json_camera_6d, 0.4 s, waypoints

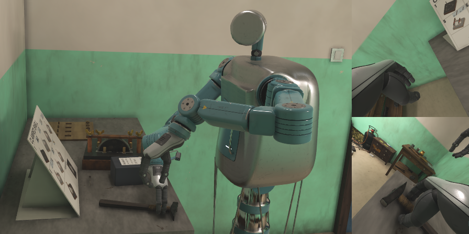R -49 299 1496, 0 99 16, 10 16 -98, 48, tips 14 12 124, 21 75 125, 4 76 125. L -57 175 1244, -5 97 25, 83 -10 55, 26, tips 15 -26 124, 21 -67 125, 4 -68 125. Base. Camera 1535, 6 -96 -26
{"right": {"position": [-0.049, 0.299, 1.496], "rotation": [0.995, -0.018, 0.101, 0.102, 0.161, -0.982], "gripper": 0.048, "thumb": [0.014, 0.012, 0.124], "index": [0.021, 0.075, 0.125], "middle": [0.004, 0.076, 0.125]}, "left": {"position": [-0.057, 0.175, 1.244], "rotation": [-0.560, -0.231, 0.795, 0.827, -0.097, 0.554], "gripper": 0.026, "thumb": [0.015, -0.026, 0.124], "index": [0.021, -0.067, 0.125], "middle": [0.004, -0.068, 0.125]}, "base": [0.000, 0.000, 0.000]}

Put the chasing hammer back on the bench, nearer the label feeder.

{"right": {"position": [-0.048, 0.277, 1.491], "rotation": [0.995, -0.015, 0.095, 0.096, 0.164, -0.982], "gripper": 0.045, "thumb": [0.013, 0.015, 0.124], "index": [0.021, 0.075, 0.125], "middle": [0.004, 0.076, 0.125]}, "left": {"position": [-0.057, 0.176, 1.244], "rotation": [-0.561, -0.233, 0.794, 0.826, -0.098, 0.555], "gripper": 0.026, "thumb": [0.015, -0.027, 0.124], "index": [0.021, -0.067, 0.125], "middle": [0.004, -0.068, 0.125]}, "base": [0.000, 0.000, 0.000]}
